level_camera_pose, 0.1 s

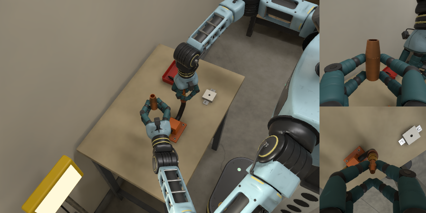R 47 924 641, 0 100 -1, 94 0 34, 6, tips 18 -11 129, 19 11 130, -19 5 128, -19 -4 128. L -70 857 553, -16 0 99, 99 0 16, 19, tips 19 18 130, 19 -18 130, -19 -18 130, -19 18 130. Base. Camera 1904, -5 84 54, 100 6 0
R512731410500600499594500534006t500500500i500500500m500500500r500500500 L482714388484500599599500516019t500500500i500500500m500500500r500500500 B500500500

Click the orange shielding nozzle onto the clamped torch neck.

R509731410500600500596500471000t500523487i500462472m500470477r500530477 L482714388484500599599500516004t500474487i499540474m499540472r499459471
